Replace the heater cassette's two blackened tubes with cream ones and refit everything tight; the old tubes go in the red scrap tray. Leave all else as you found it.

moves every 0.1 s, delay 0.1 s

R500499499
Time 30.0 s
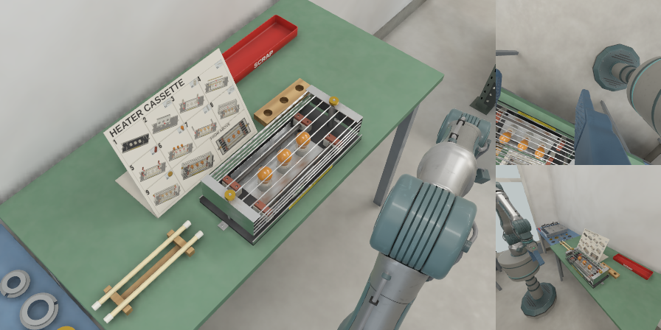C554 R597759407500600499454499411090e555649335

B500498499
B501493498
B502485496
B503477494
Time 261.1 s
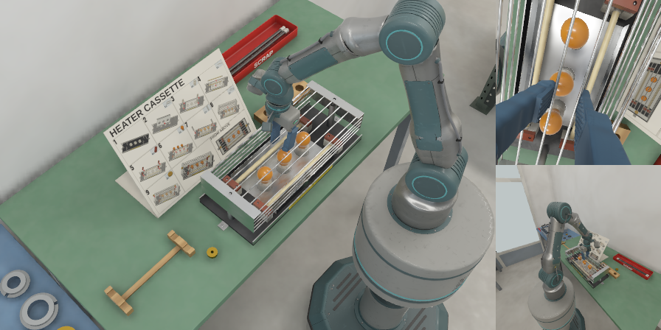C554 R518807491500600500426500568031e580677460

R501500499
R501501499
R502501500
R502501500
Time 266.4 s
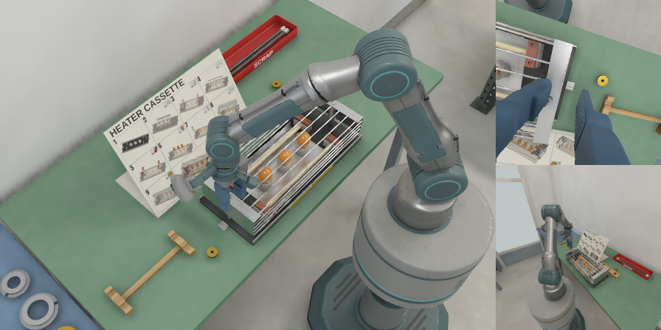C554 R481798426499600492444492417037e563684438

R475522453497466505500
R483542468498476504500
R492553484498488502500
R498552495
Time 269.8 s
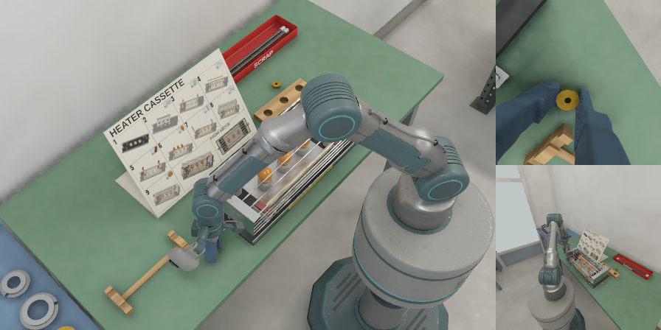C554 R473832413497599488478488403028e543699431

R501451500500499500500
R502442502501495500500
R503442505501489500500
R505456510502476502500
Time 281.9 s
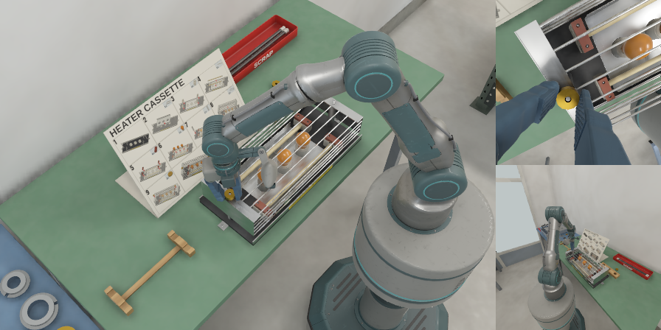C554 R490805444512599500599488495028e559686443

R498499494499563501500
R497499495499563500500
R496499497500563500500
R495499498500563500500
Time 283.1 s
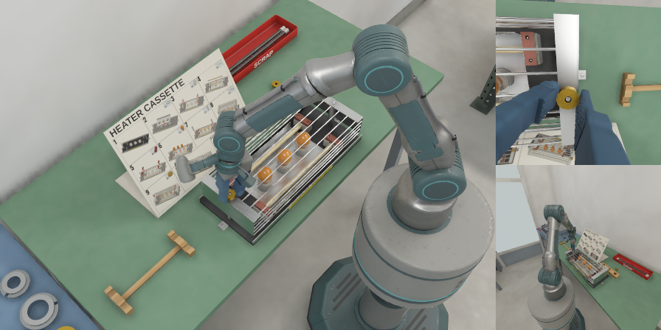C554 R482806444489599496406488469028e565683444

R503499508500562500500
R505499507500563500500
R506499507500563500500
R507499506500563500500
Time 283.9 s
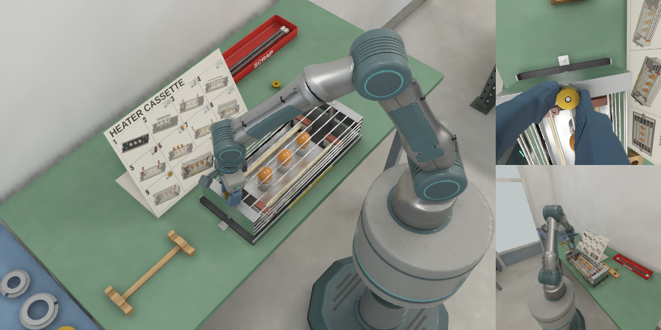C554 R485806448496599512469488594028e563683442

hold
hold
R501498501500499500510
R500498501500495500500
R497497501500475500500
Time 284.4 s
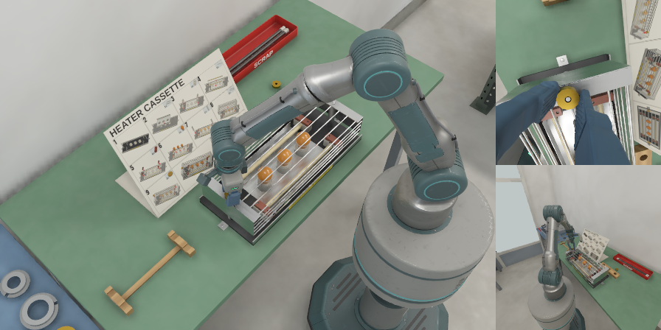C554 R485806448497599512472488595028e563684442

R493496499500453500500
R493497496500440500500
R494498493500437501500
R497498491500437501500
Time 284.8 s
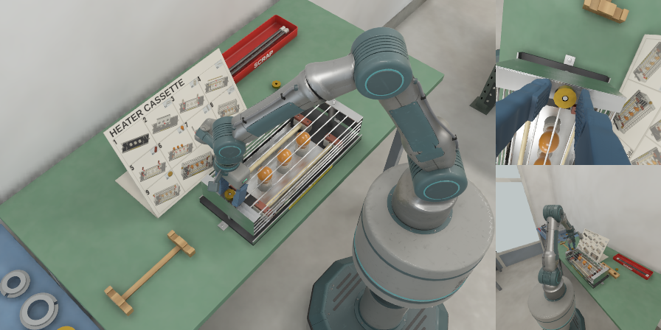C554 R482805447491599507420489559038e564683443

R499498490500437501500
R501498489500437500500
R503499490500437500500
R506499491500437500500
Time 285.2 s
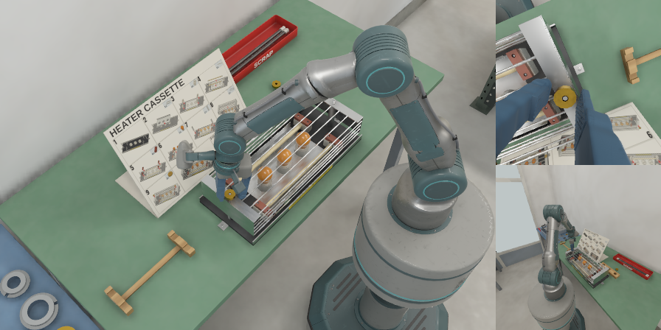C554 R481805443489599497404489474038e564683443

R508499492500438500500
R510498493499438500500
R510499495499437500500
R511499497500437500500
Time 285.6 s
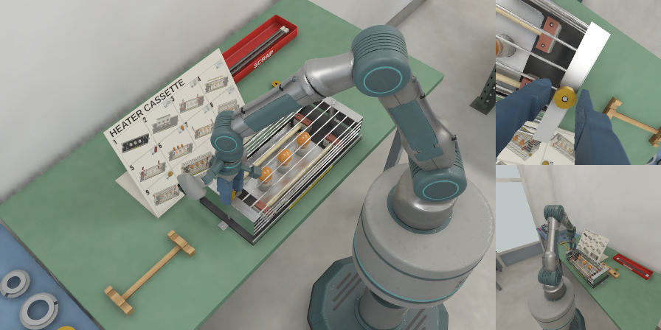C554 R484805440495599489459488410038e564683444

R512499499500437500500
R513499501500437500500
R512499504500437499500
R510499507500437499500
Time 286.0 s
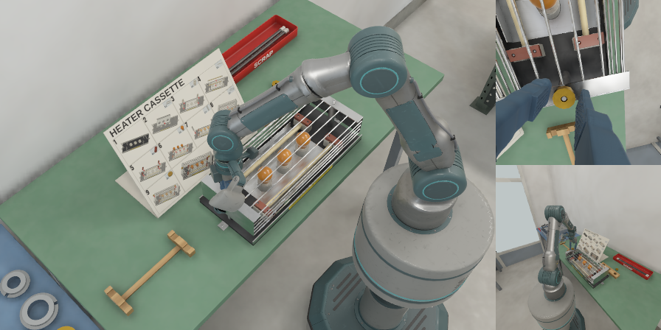C554 R488805440505599489544488411038e562684444

R508498508500438499500
R506499510501438500500
R505499510501438500500
R502499510501437500500
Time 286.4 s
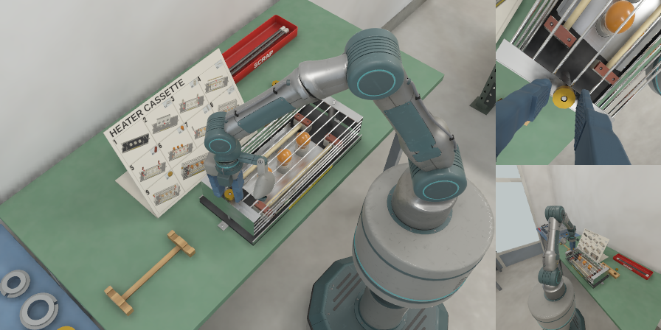C554 R491805444512599498599488489038e561685444

R500498511501437500500
R497498510501437500500
R495499509501438500500
R493500506501438500500
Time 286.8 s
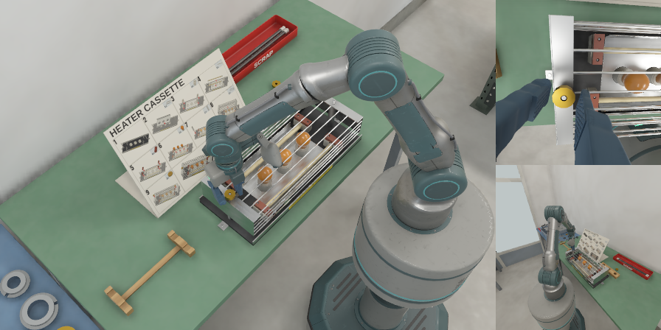C554 R490805448509599507578488561038e561685443

R493500504501442500481
R496500500501462500500
R499500497500489500500
R503499497500522500500
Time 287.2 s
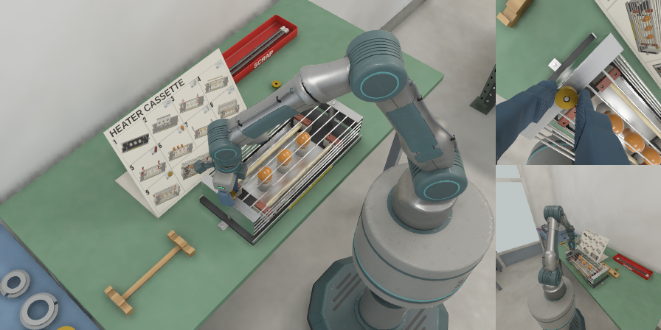C554 R487806448503599512524488596029e562684442

R506499497500548501500
R507499495500561501500
R506499494499564500500
R505499493499564500500
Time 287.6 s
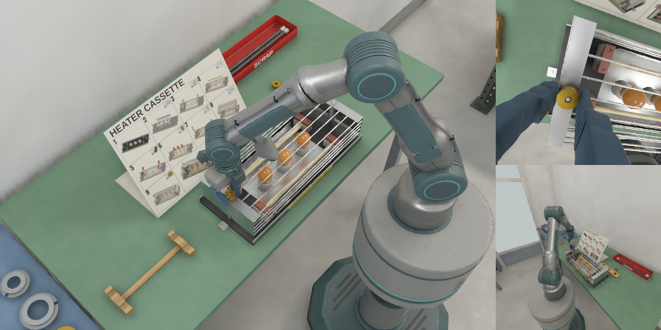C554 R489806447509599508577488562028e560685442

R503499493499563500500
R501499493499563501500
R500499493499563501500
R498499494500563500500
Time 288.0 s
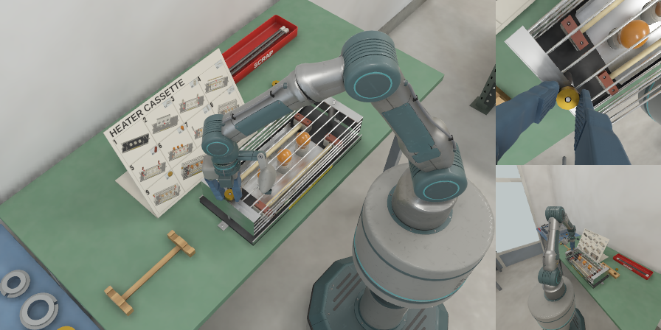C554 R490806444512599498597488479028e559686443

R497499495500562500500
R496499496500563501500
R495499497499563501500
R495499499499563501500
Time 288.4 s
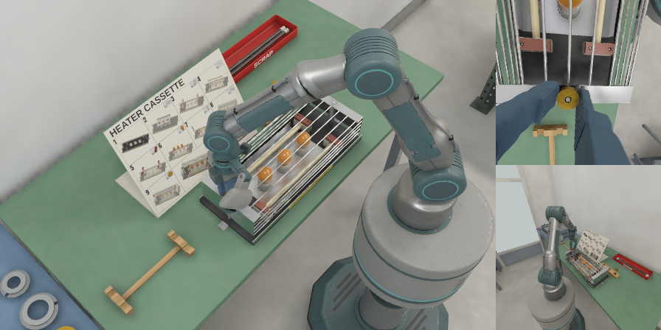C554 R487806441506599490545488412028e560685445

R495499501500563501500
R495499502500563500500
R496499504500563500500
R497499505500563501500
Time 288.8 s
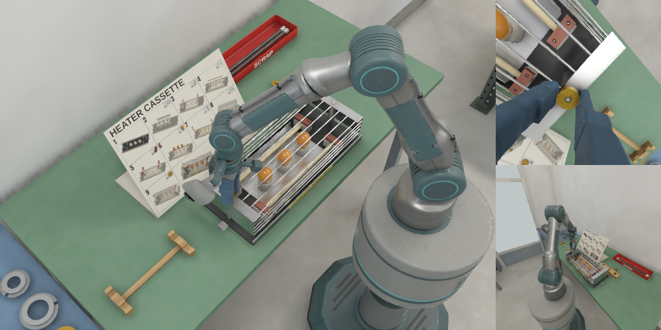C554 R484806441496599489460488409028e563684445

R498499506500563501500
R499499507499563501500
R501499507499562501500
R502499507500562500500
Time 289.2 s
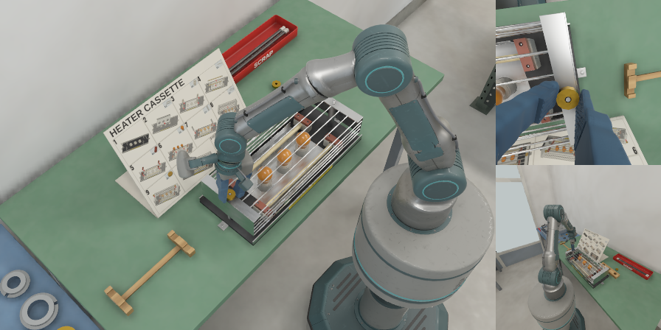C554 R482806444489599497404488473028e564683444

R504499507500563500500
R506499507500563500500
R507499506500563500500
R508499505500563500500
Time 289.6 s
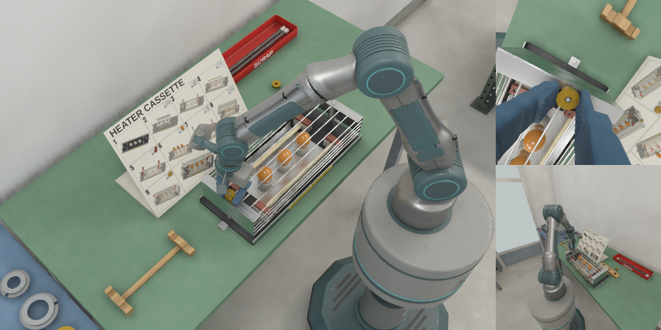C554 R483806447491599508426488566028e564683442

R508499503500559500500
R506499501500538500500
R504499500500515500500
R502499499
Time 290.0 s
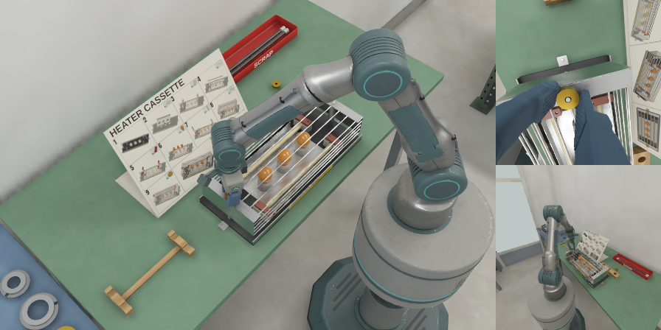C554 R485806448497599512472488595028e563684442

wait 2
R501499500500500500510
R500498501500496500500
R497497501500475500500
R493496499500452500500
R493497496500439500500
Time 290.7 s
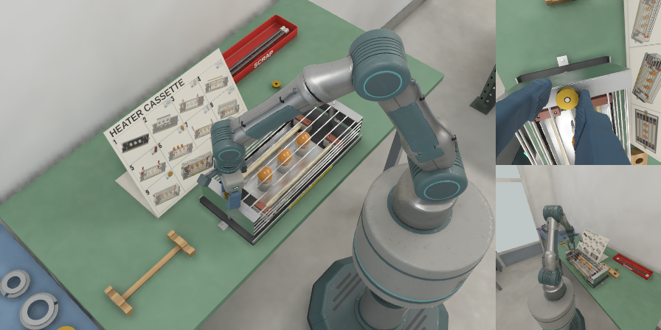C554 R484806448495599511461488591038e563683442

R494498493500437501500
R497499491500437501500
R499498490500437501500
R501498489500437500500
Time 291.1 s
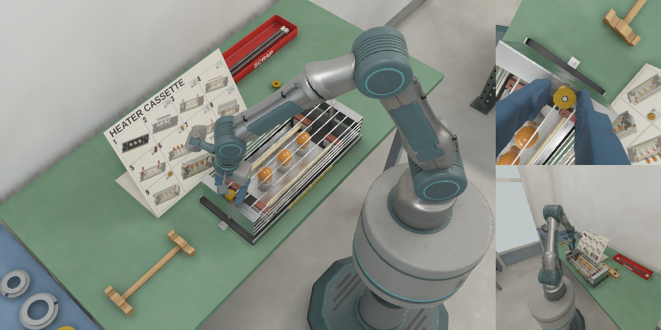C554 R481805446489599504405488529038e564683443

R504498490500438500500
R506499491500438500500
R508499492500437501500
R509499493500437500500
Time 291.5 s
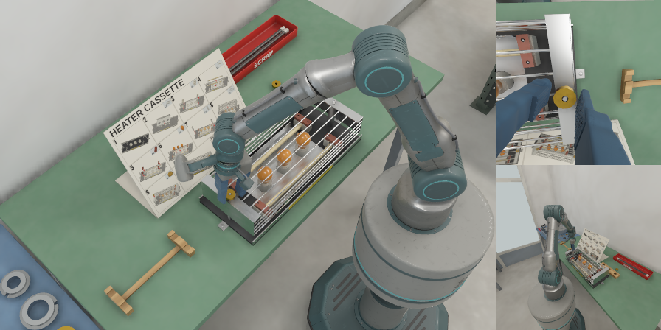C554 R482805442491599493424489436038e564683444

R511498495500437500500
R511498497500437499500
R512499499500437499500
R512500502500437499500
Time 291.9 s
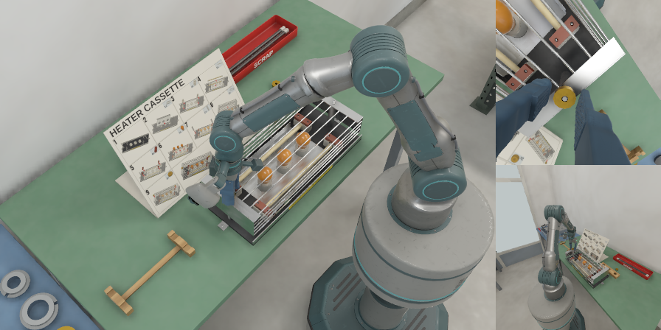C554 R486805440500599489502489401038e562684444

R512499504500438500500
R510498506500438500500
R508498508500437499500
R506499510500437499500
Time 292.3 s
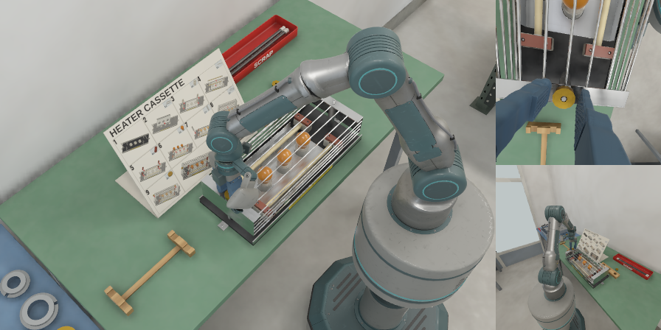C554 R490805441508599492571489430038e562684444

R504499510501438499500
R502499510501438500500
R500499510501437500500
R498499510501437500500
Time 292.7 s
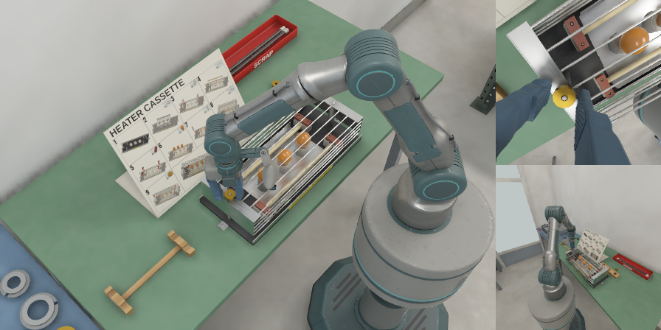C554 R491805445512599501599488511038e560685443

R496498509501438500500
R494499507501438500500
R492500504501442500481
R495501500501462500500
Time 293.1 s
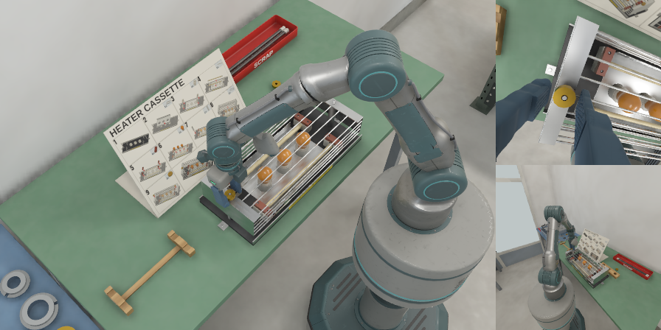C554 R489805449507599510554488583038e561685442

R498500497500488501500
R504499497500522501500
R507499496500548500500
R508499495500561500500
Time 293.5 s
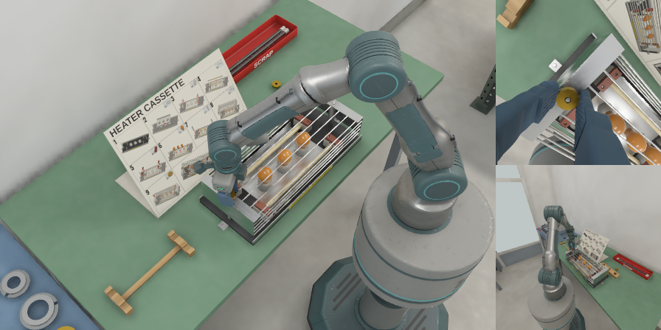C554 R487806448504599511534488593028e561685442

R507499494499564500500
R505499493499564500500
R503499492499563500500
R502499492499562501500
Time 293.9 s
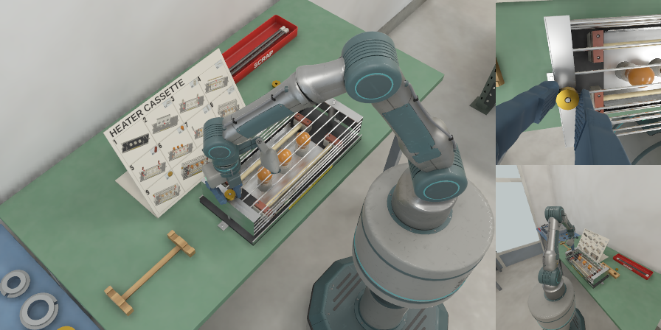C554 R490806445512599503597488523028e559686443

R500499492499563501500
R498499493499563501500
R497499494499563500500
R496499495499562500500
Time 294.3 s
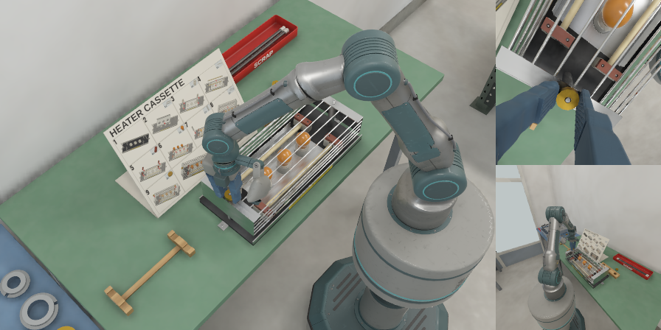C554 R489806442510599493579488440028e560685444

R495499497499562500500
R494499498499563501500
R494499500500563501500
R494499502499563501500
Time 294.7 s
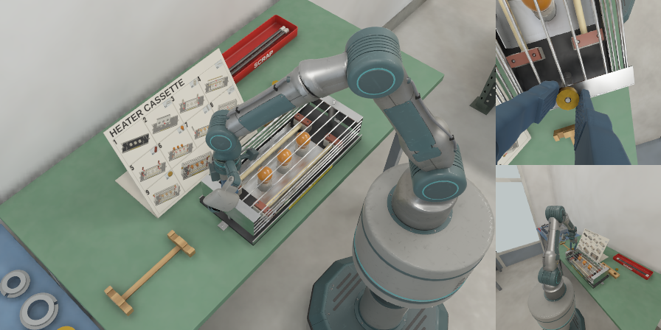C554 R486806441502599488514488402028e561684445

R495499503499563500500
R496499505499563500500
R497499506500562501500
R499499507500562501500
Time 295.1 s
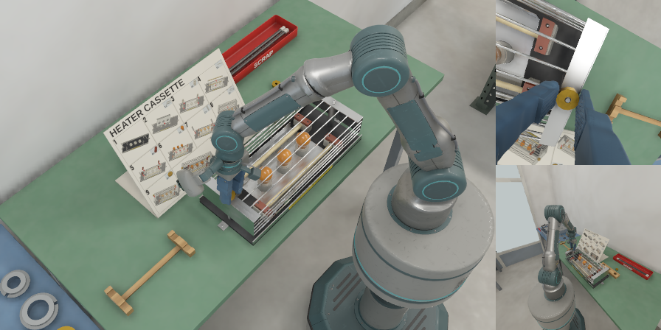C554 R483806442492599492425488435028e564683444

R500499508500562501500
R502499508500563500500
R504499508500563500500
R506499507500563500500
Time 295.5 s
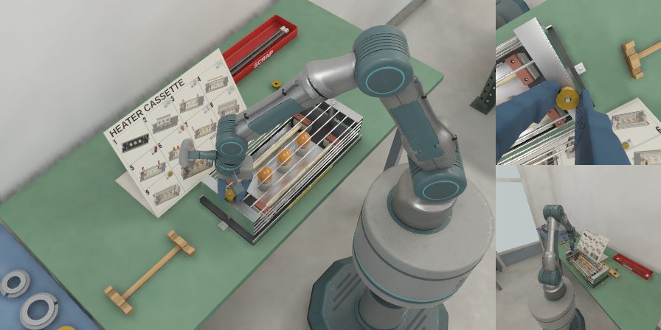C554 R482806445488599501401488506028e565683443

R507499506500562500500
R508499505500562500500
R509499503500558500500
R507499501500538500500
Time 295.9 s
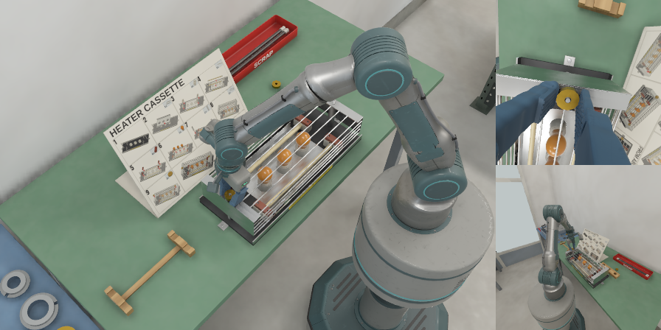C554 R484806448494599510451488586028e563683442

R504499500500516500500
hold
hold
R502499500500499500510
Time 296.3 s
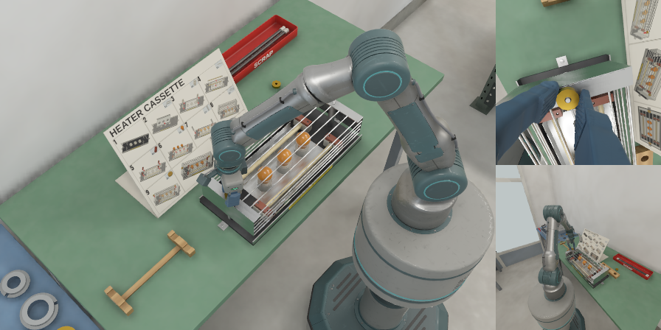C554 R485806448496599512473488595028e563684442

R501498501500495500500
R497497501500474500500
R493496499500452500500
R492497496500439500500
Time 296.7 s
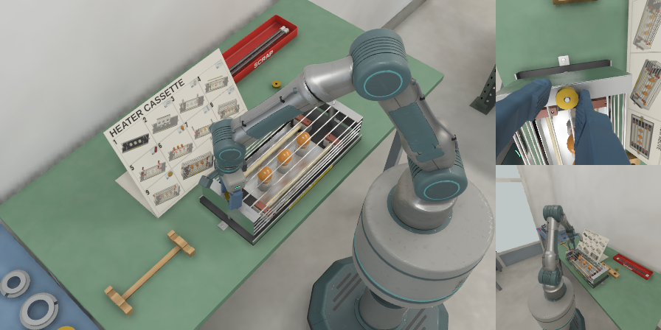C554 R484806448494599510452488587038e563683442

R494498493501436500500
R497499491501436501500
R499498489500436501500
R502498489500436500500
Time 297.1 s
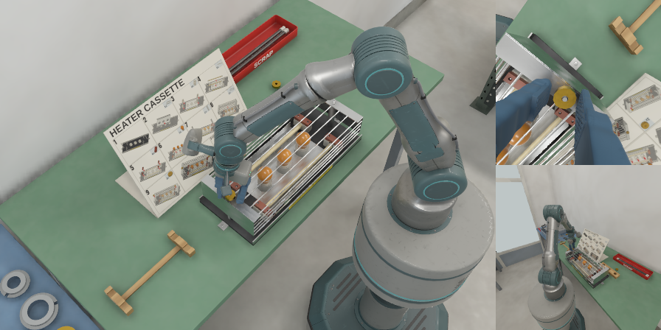C554 R481806445488599503402488517038e564683443

R504498490500436500500
R506499491500437500500
R507499492499437500500
R510499493499436500500
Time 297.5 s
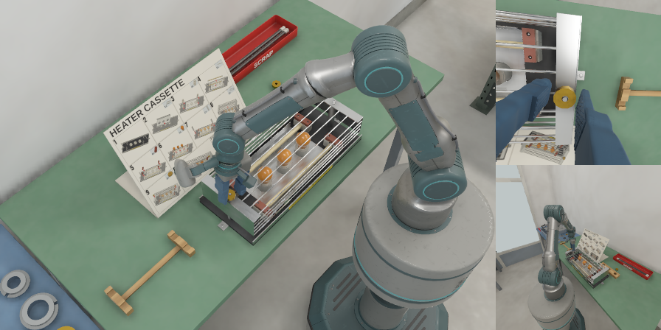C554 R482806441491599493426489434038e564683444

R511499496500436500500
R512500498500436500500
R511501501500441499481
R507501503500462499500
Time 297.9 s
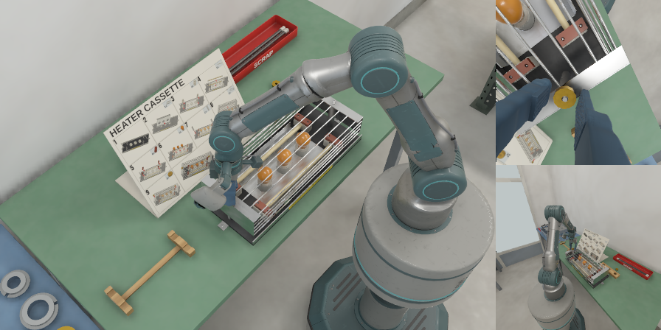C554 R486806440500599488505488401038e562684444

R502500504500488500500
R498499503499520500500
R496498501500544500500
R494498502500556500500
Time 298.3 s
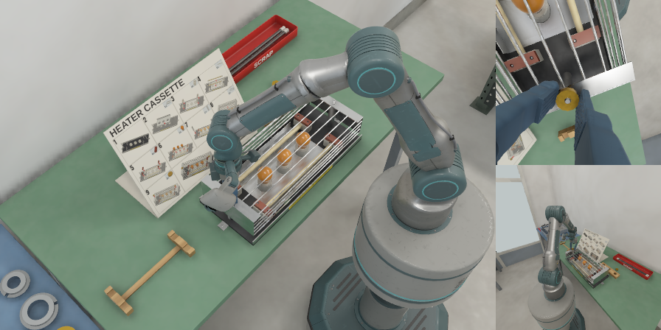C554 R486806441500599488500488401028e562684445

R494498503500558501500
R495498504500558501500
R496498505500558501500
R497498507499558501500
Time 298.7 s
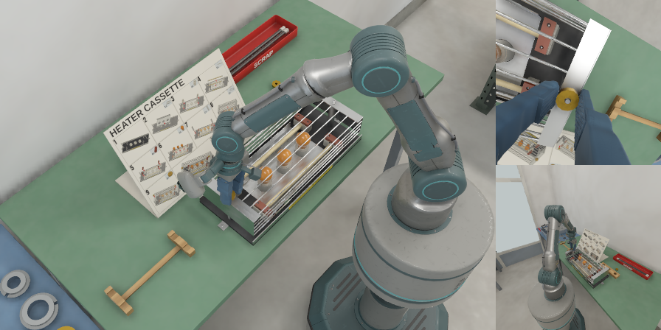C554 R483807442493599491435489425028e563683445

R499498507499558501500
R500498508500558501500
R502498508500557501500
R503498507500551501500
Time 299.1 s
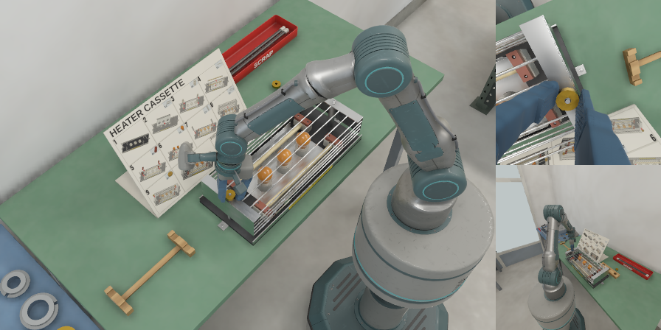C554 R482807444489599499401489495028e564683444

R504498506500544500500
R504498505500535500500
R504498503500528500500
R504498502500522500500
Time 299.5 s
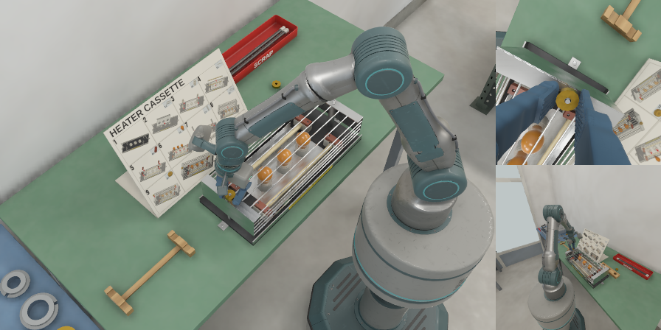C554 R483807447490599506416488553028e564683443

R504498502500518500500
R504498501500514500500
R504498501500510500500
R503498500500506500500
